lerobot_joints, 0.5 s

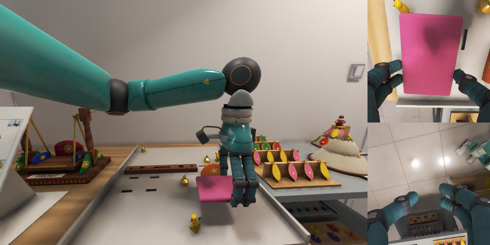R joints 5 146 -4 104 -35 71 56, 363 -407 328, 1 1 -100, -65 76 0, 29, tips 0 -24 145, 12 23 146, -12 23 147. L joints 64 52 -51 110 -106 99 113, 428 171 89, 1 0 -100, 67 74 0, 71, tips 0 44 145, 12 -45 147, -12 -45 147. Torso joints 477. Base. Head 46 11. Camera 173 66 286, 68 70 -20, 72 -70 0
{"right_j1.pos": 4.5, "right_j2.pos": 145.9, "right_j3.pos": -3.7, "right_j4.pos": 103.8, "right_j5.pos": -35.0, "right_j6.pos": 70.5, "right_j7.pos": 55.7, "right_grip.pos": 23, "right_thumb_x.pos": 0.0, "right_thumb_y.pos": -23.7, "right_thumb_z.pos": 145.3, "right_index_x.pos": 11.5, "right_index_y.pos": 22.7, "right_index_z.pos": 146.3, "right_middle_x.pos": -11.5, "right_middle_y.pos": 22.9, "right_middle_z.pos": 146.7, "left_j1.pos": 63.8, "left_j2.pos": 51.6, "left_j3.pos": -50.6, "left_j4.pos": 109.7, "left_j5.pos": -105.9, "left_j6.pos": 98.7, "left_j7.pos": 112.7, "left_grip.pos": 57, "left_thumb_x.pos": 0.0, "left_thumb_y.pos": 43.8, "left_thumb_z.pos": 145.5, "left_index_x.pos": 11.5, "left_index_y.pos": -44.8, "left_index_z.pos": 146.6, "left_middle_x.pos": -11.5, "left_middle_y.pos": -44.8, "left_middle_z.pos": 146.7, "t1.pos": 477.5, "forward.pos": 0.0, "left.pos": 0.0, "turn_left.pos": 0.0, "pan.pos": 45.7, "tilt.pos": 11.5}

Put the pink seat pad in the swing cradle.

{"right_j1.pos": 4.8, "right_j2.pos": 145.9, "right_j3.pos": -3.9, "right_j4.pos": 103.9, "right_j5.pos": -35.1, "right_j6.pos": 70.6, "right_j7.pos": 55.7, "right_grip.pos": 24, "right_thumb_x.pos": 0.0, "right_thumb_y.pos": -23.9, "right_thumb_z.pos": 145.6, "right_index_x.pos": 11.5, "right_index_y.pos": 23.0, "right_index_z.pos": 146.4, "right_middle_x.pos": -11.5, "right_middle_y.pos": 23.3, "right_middle_z.pos": 146.8, "left_j1.pos": 64.8, "left_j2.pos": 71.6, "left_j3.pos": -43.0, "left_j4.pos": 123.2, "left_j5.pos": -89.2, "left_j6.pos": 99.9, "left_j7.pos": 112.5, "left_grip.pos": 45, "left_thumb_x.pos": 0.0, "left_thumb_y.pos": 35.2, "left_thumb_z.pos": 144.9, "left_index_x.pos": 11.5, "left_index_y.pos": -37.4, "left_index_z.pos": 146.5, "left_middle_x.pos": -11.5, "left_middle_y.pos": -37.4, "left_middle_z.pos": 146.5, "t1.pos": 477.1, "forward.pos": 0.1, "left.pos": 0.0, "turn_left.pos": 0.0, "pan.pos": 45.6, "tilt.pos": 11.5}
